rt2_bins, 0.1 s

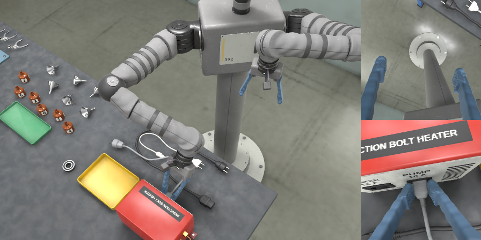R 581 -350 73, 42 -40 -81, -69 -72 1, 25. L 340 24 314, 0 0 -100, -40 -92 0, 124. Camera 1141 -294 1332, -58 1 -81, 9 99 -5

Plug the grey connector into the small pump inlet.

0 128 128 128 128 128 128 129 128 128 128 128 128 128 0
